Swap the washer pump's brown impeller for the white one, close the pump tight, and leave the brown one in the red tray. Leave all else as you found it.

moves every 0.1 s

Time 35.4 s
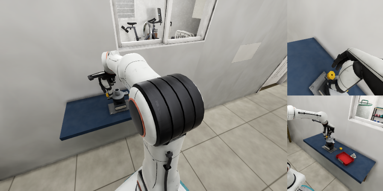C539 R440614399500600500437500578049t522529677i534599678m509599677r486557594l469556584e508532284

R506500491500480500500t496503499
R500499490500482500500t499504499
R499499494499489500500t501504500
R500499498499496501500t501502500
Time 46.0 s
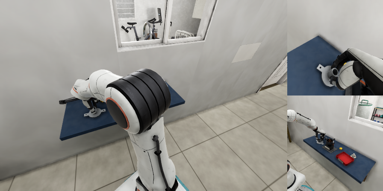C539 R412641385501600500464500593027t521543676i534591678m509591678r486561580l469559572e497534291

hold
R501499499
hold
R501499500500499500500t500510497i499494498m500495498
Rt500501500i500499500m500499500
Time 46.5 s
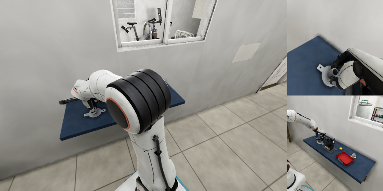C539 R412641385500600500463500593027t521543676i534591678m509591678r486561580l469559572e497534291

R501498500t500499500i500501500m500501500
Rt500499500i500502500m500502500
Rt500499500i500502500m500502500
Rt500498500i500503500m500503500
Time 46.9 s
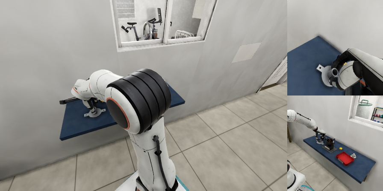C539 R412641385500600500463500593032t521540677i534593678m509593678r486561580l469559572e497534291

Rt500493500i500507500m500507500r500499502l500499502
Rt500491500i500508500m500508500r500499505l501497508
Ri500506500m500506500r500498505l500499506
Rr500497509l500499503
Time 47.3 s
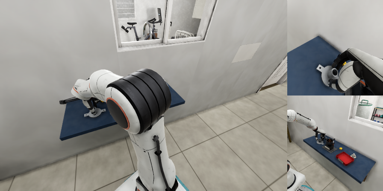C539 R412641385500600500463500593048t521532677i534601678m509601678r486560585l469557578e497534291

R501497499r500498507l501498504
R501492499r500499507l502498504
R501486500r500500503l501499505
R501480500r500500502
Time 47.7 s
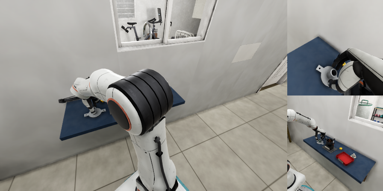C539 R412638385500600500463500593050t521531677i534602678m509602678r486557593l470555583e498534290

R501479500
R501484500
R501491500
R501496500
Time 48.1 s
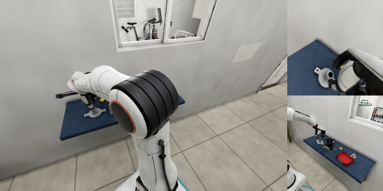C539 R412631385500600500463500593050t521531677i534602678m509602678r486557594l470555584e500533288

hold
hold
Rt500499500i499503500m500499499
Rt500489502i497514503m499487492
Rt500473502i495529502m498466467
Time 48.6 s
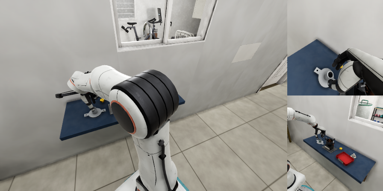C539 R412631385500600500463500593053t521528677i533607679m509598675r486557594l470555584e500533288

Rt500462499i491537498m499465447
Rt501469497i492530495m500480448
Rt501480497i497516497m501495465
Ri497506498m501499484
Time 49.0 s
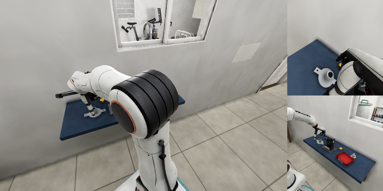C539 R412631385500600500463500593097t521488676i524648677m508563613r486557594l470555584e500533288

Rm501499492
hold
R501497500t500505501i499496501
R502493500t500511501i500491500
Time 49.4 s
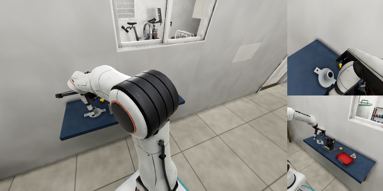C539 R412631385500600500463500593095t522486676i522643678m509562605r486557594l470555584e500533288

R505488501t500515501i500490500
R509484503t500513500i500491499
R516481506t499512500i499491500
R523479508t499513500i499488500
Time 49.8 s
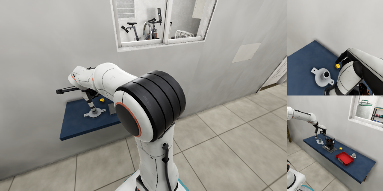C539 R416625386500600500463500593071t522504677i521629678m509562605r486557594l470555584e503533286

R526479510t500513500i500488500
R529480511500501500500t500511500i500490500
R531482511t500510500i500489500
R532484512t500510500i500488500
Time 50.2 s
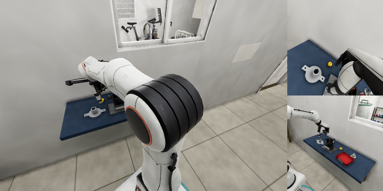C539 R428616391500600500463500593048t521519677i521615678m509562605r486557594l470555584e507532282

R532486512t500509500i500488500
R532488512t500509500i500487500
R532490512t500509500i500487500
R532493512t500510500i500488500
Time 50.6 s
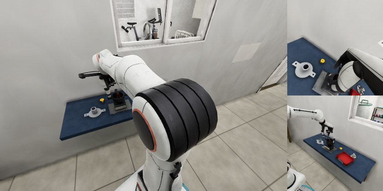C539 R442611397499600500463500593028t521530677i521598678m509562605r486557594l470555584e510532279

R530497511t500510500i500493500
R525501509t500503500i500494499
R518505506t501513497i502484496m500500497r500500497l500501498
R510510503t500503500i500500499m500500501r499500500l500500501
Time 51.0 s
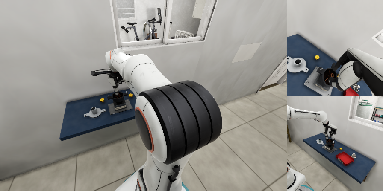C539 R453611401499600500463500593012t521540676i522586677m509562604r486557593l470555584e511532278

R504513501t500506499i500497499m500499500r500500499l501500500
R501514500t500497501i499509502m500500502r500500502l501500501
R500512500t500498501r500500501
R500510499
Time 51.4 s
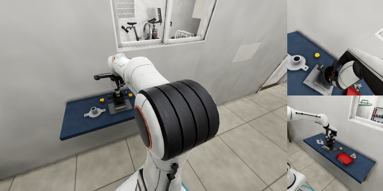C539 R454617401500600500463500593012t522543676i522589678m509562606r486557594l470555584e510532279

R500506499
hold
hold
Rt500505500i500498500
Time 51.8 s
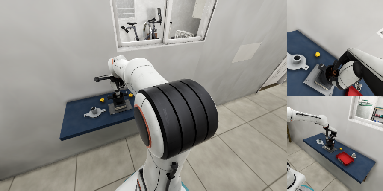C539 R454619401500600500463500593013t521542677i522591678m509562606r486557594l470556584e510532279

Rt500507500i500496500
Ri500495500
Rt500506500i500495500
Rt500505500i501495500
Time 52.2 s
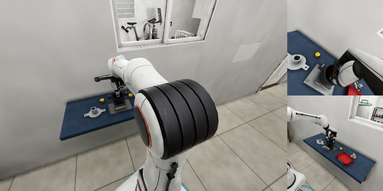C539 R454619401500600500463500593003t522549677i522586678m509562606r486557594l470556584e510532279

Rt500502500i500499500
Rt501513495i502487495m500500498r500500498l500500499
Rt502527489i504474489m500499495r500500496l500500496
Rt504537484i507464484r500500496l501500496
R501495500m500500495r500500496l501501496
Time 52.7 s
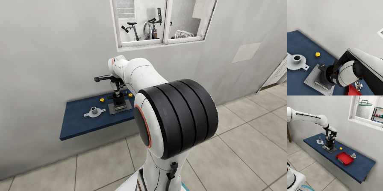C539 R454619401500600500463500593000t522552676i522583677m509562602r486557590l470556581e510532279

R502491500m500500495r500500496l501501496
R502487499r500501496
R501486499m500500496r500501496l500501497
R501484500m500500496r500501496l500501497
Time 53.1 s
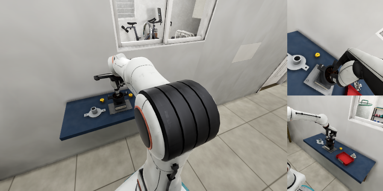C539 R454617401500600499463501593000t522552676i522583678m509562597r486558585l470557577e510532279

R501480500
R501476500m500500496r500501496l500501497
R501476500
R500471500m500501496r499502498l500501498
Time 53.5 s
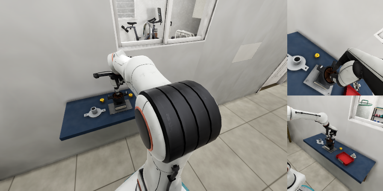C539 R454614400500600499463501593000t522553676i522584678m510562592r486558581l469558573e511532278

hold
Rm500501498r499502499
hold
R500510500t504531487i506468486m500501499r500502498l500501499
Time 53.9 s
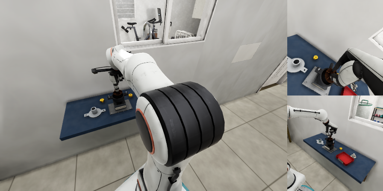C539 R454608401500600500463500593000t522553676i522583678m510564589r485560580l469559572e511532277

R501501500t503524491i505475490m500501497r500501497l500501498
R503489500t502517494i503482494m500501496r500501497l500501497
R510478502t501509497i501489496r500501497l500501498
R518478505t501506498i500492497m499500500r500502499l500501500
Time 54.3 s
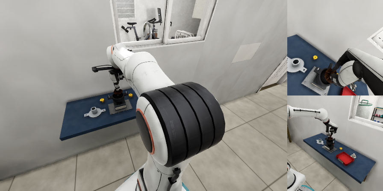C539 R455605402500600500463500593001t521552676i523584678m510565585r486561577l468561569e511532277

R531485509500500499500i500493498m499500502r500501501l501500502
R540495512t501507498i500494498l501499502
R545506514i501493498m500500502r499499501
R546513515501500499500t502508497i502491497r499499501l501499501
